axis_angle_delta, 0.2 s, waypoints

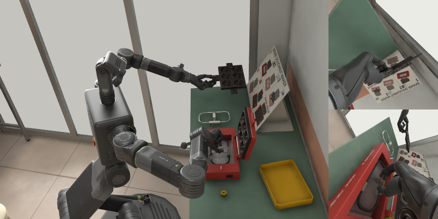R 466 -166 65, 43 -18 -88, 37 93 0, 27, tips 15 26 125, 24 68 125, 6 68 126, -10 40 66, -22 39 59. L 655 297 126, 90 -35 24, -22 9 97, 4, tips 15 -41 124, 24 -59 125, 7 -60 125, -10 -43 56, -22 -42 50. Base. Camera -36 -1360 1372, 17 76 -62, 94 -31 -12

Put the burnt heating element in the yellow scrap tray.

right position: 0.5 -0.2 -1.0; rotation: 0.62 -0.79 0.00 0.1; gripper: 1.7; thumb: 0.0 0.6 0.0; index: 0.0 -0.5 0.0; middle: 0.0 -0.6 0.0; ring: 0.0 0.0 0.0; little: 0.0 0.0 0.0
left position: 0.0 0.0 0.2; rotation: -0.34 -0.94 -0.02 0.7; gripper: 0.0; thumb: 0.9 -4.8 -3.6; index: -0.5 2.8 -1.5; middle: -0.2 2.5 -1.4; ring: 0.0 0.0 0.0; little: 0.1 0.1 0.1
base: 0.0 0.0 0.0
